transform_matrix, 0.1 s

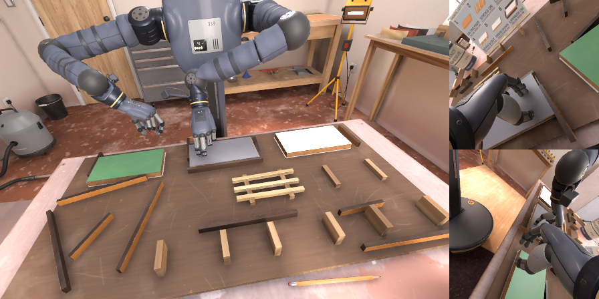R 372 -245 95, -1 0 -100, 0 100 0, 30, tips 15 24 124, 24 70 125, 6 70 125, -10 40 66, -21 39 60. L 445 -75 48, -5 0 -100, -100 0 5, 40, tips 15 -19 125, 24 -74 125, 6 -74 125, -10 -40 66, -22 -39 60. Base. Camera 1009 -45 482, -78 7 -63, 14 99 -6
right matrix: -1.000 0.003 -0.007 0.372 0.003 1.000 0.000 -0.245 0.007 0.000 -1.000 0.095; gripper: 0.030; thumb: 0.015 0.024 0.124; index: 0.024 0.070 0.125; middle: 0.006 0.070 0.125; ring: -0.010 0.040 0.066; little: -0.021 0.039 0.060
left matrix: 0.003 -0.999 -0.052 0.445 -1.000 -0.003 0.001 -0.075 -0.001 0.052 -0.999 0.048; gripper: 0.040; thumb: 0.015 -0.019 0.125; index: 0.024 -0.074 0.125; middle: 0.006 -0.074 0.125; ring: -0.010 -0.040 0.066; little: -0.022 -0.039 0.060
base: 0.000 0.000 0.000

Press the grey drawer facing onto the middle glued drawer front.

right matrix: -1.000 0.003 -0.007 0.373 0.003 1.000 -0.001 -0.244 0.007 -0.001 -1.000 0.095; thumb: 0.016 0.025 0.124; middle: 0.006 0.069 0.125; little: -0.022 0.039 0.059
left matrix: 0.003 -0.999 -0.053 0.445 -1.000 -0.003 -0.001 -0.074 0.000 0.053 -0.999 0.043; thumb: 0.016 -0.020 0.125; middle: 0.006 -0.074 0.126; ring: -0.010 -0.040 0.065; little: -0.021 -0.039 0.060
